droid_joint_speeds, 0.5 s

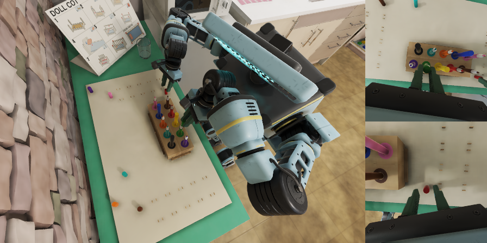R joints 131 63 -78 135 90 -92 56, 437 -246 66, 24 6 -97, 26 -97 0, 33. L joints 151 20 -81 113 95 -96 88, 463 26 179, 37 -4 -93, -10 -100 0, 15. Torso joints 235. Base. Camera 640 279 719, -27 -41 -87, -91 39 10

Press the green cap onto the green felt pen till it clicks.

[-0.01, 0.01, -0.01, 0.01, -0.01, 0.01, 0.00, 0.70, -0.01, -0.04, -0.03, -0.01, -0.03, 0.02, 0.03, 1.00, 0.002, 0.000, 0.000, 0.000]
